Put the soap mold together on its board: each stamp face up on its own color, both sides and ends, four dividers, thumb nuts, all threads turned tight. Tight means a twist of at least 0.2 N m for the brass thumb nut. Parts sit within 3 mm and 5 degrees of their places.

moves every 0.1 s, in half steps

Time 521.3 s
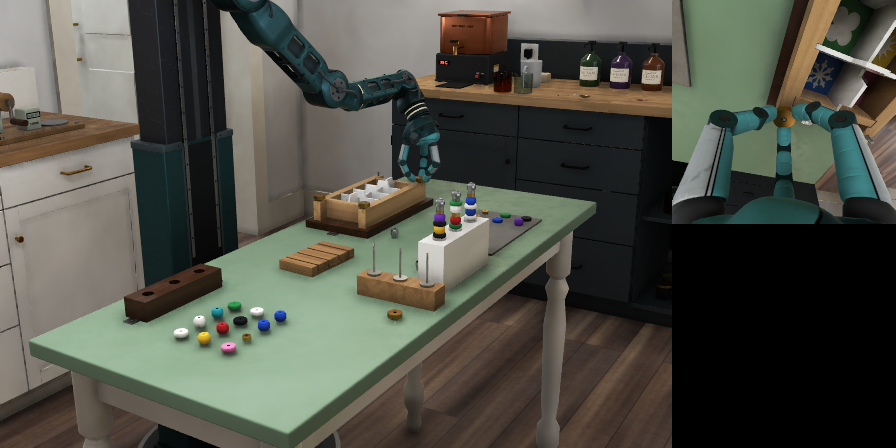C518 R554645792499600500431500572020t500482650i517510651m485508650e493583761

R501502499500578500500
R502502496500558500500t500520489i479488486
R502502496499530501500
hold
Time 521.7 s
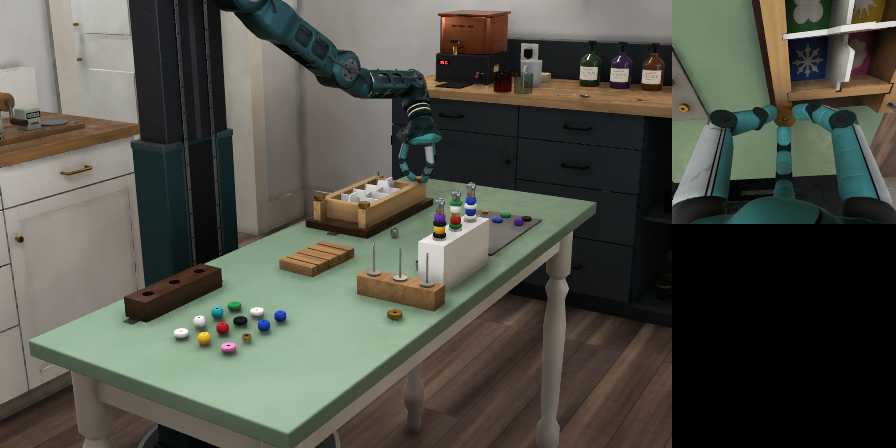C518 R554645792500600499466500594019t500482650i517510650m486508650e500572767

Rt500518490i476486484m521487485
R496502498500502500500
hold
hold
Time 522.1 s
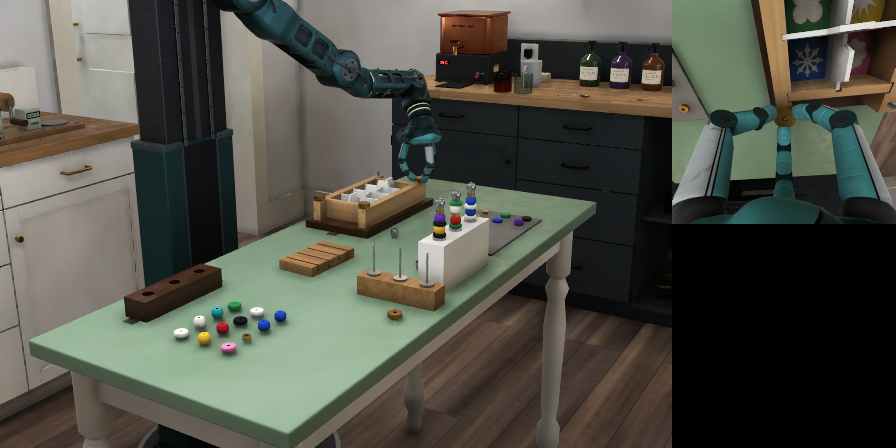C518 R554645792500600500466500594019t500482650i517510650m486508650e500572766

R500502500500500500500
hold
hold
hold
R500502500500500500500
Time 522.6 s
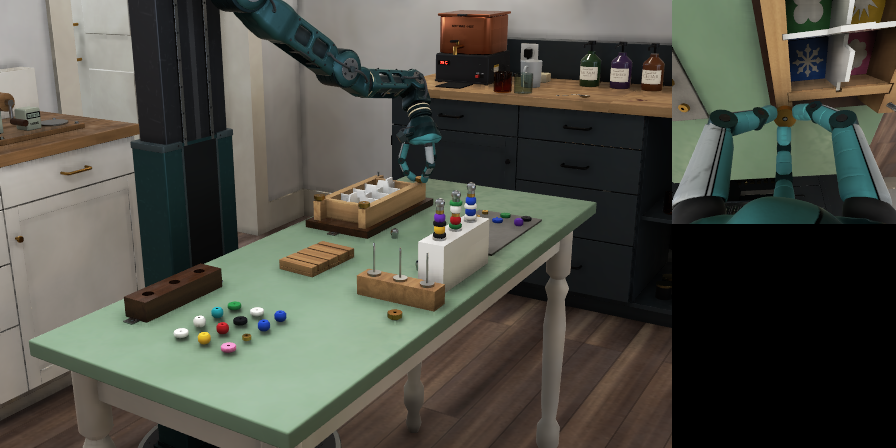C518 R554645792500600500466500594019t500482650i517510650m486508650e501571767

hold
hold
hold
Rt500514493i479488488m517490490
R497502500t500505498i492495497m507496497
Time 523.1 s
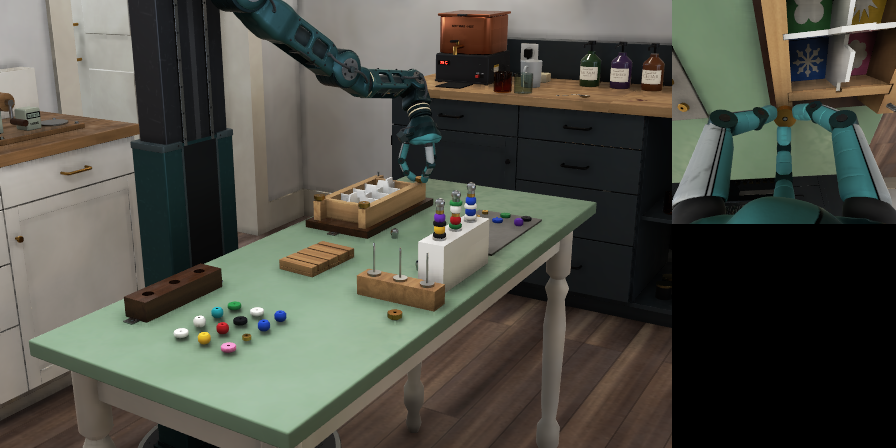C518 R554645792500600500465500594019t500482650i517510650m486508650e501571767

R497502500500500500500t500499500i500500501m499500500
R497502500500492500500i501500500
R497502500500468500500
R500504500500442500500
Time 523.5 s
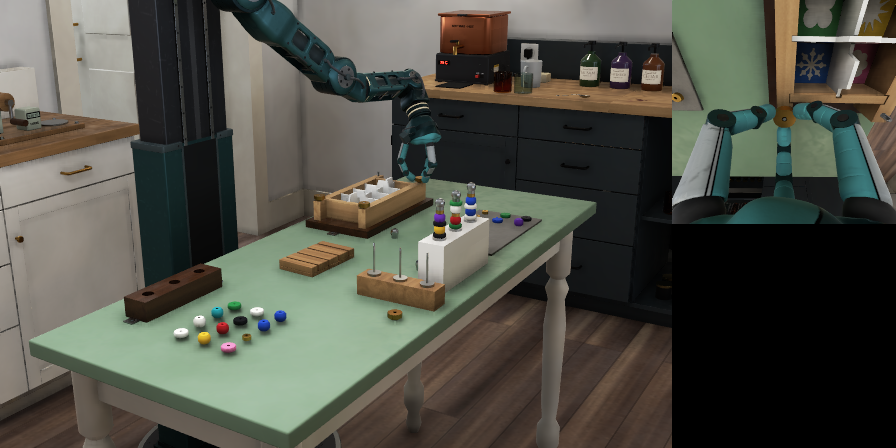C518 R554645792500600500450500586024t500480651i519511651m484509651e498576765

R500504500500428500500m502499499
R499502499500422500500t500502499i499499499
R499502499500418500500m503498499
R500502500501418499500t500500501i498499500m502499500
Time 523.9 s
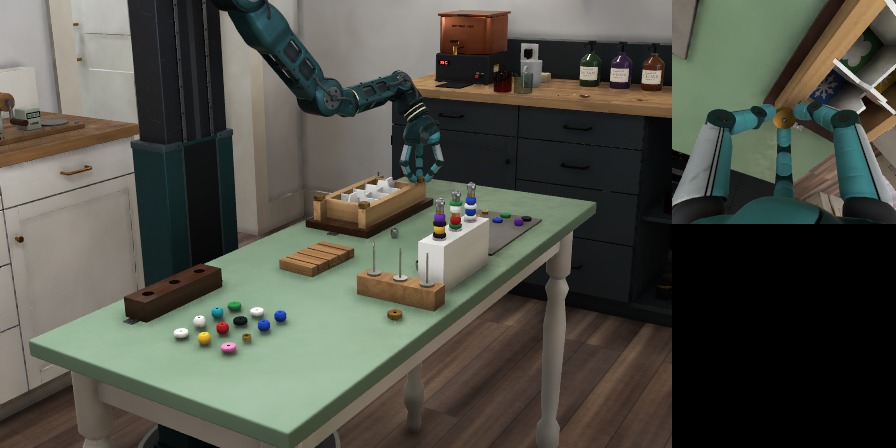C518 R554645792499600499410500544024t500480651i518511650m484509651e490587757

R500502500501420499500t500509497i488493495m513493494
R500502500500426500500t500517492i478487488m522487486
R500502497500458500500t500519490i475486484m525485483
R501502499501496499500t500518490
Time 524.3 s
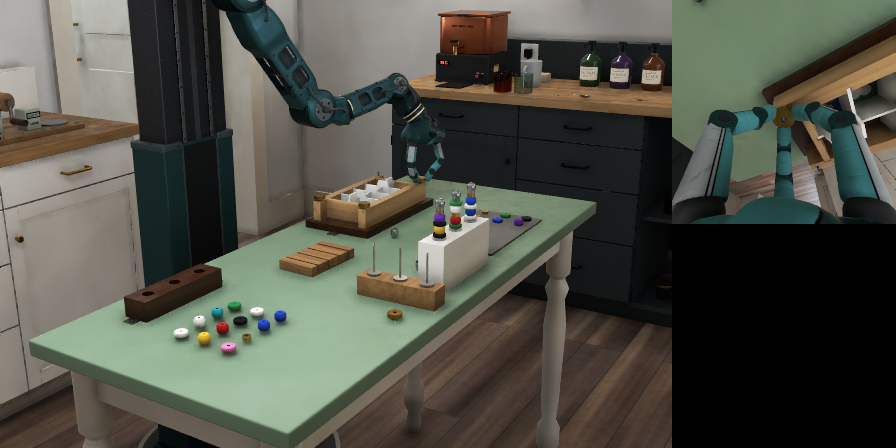C518 R553645792500600499400500504020t500481651i516509650m485508650e485592751

R504502499501526499500i477487485
R504502499500546500500
R504502499500560500500m523486484
R501502499500572500500
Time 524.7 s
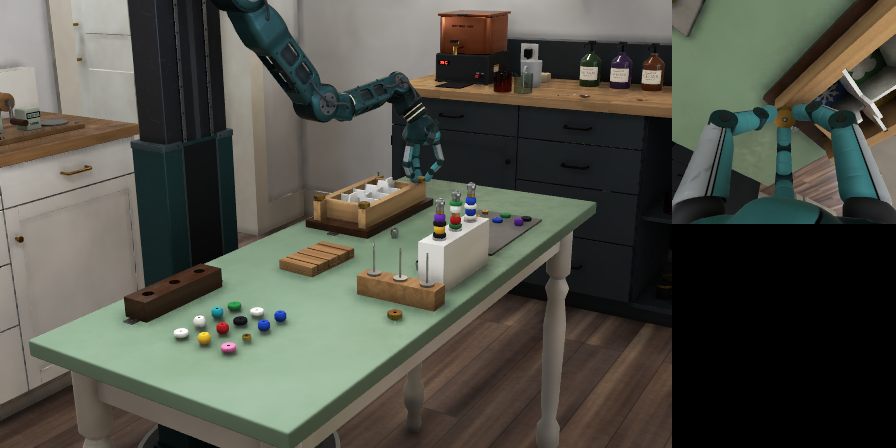C518 R554645793500600500406500533019t500482650i517510650m486508650e487590755

R499502499499576501500
R499502499499576501500
R497500500500572500500
R501500501500568500500
